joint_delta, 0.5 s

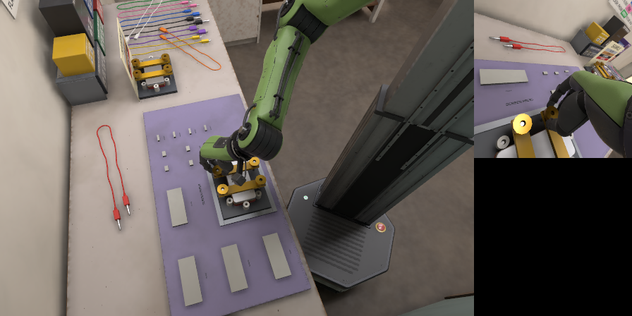R joints -22 37 102 -88 108, 271 -460 70, 0 2 -100, -11 -99 -2, 16, tips 11 30 123, 23 63 125, 1 59 124, -10 43 56. Torso joints 921. Base. Camera 574 -273 728, -47 -20 -86, -41 91 1

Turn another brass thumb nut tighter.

R505498496498497484t503508498i500498499m501495498r500500500 B500500500
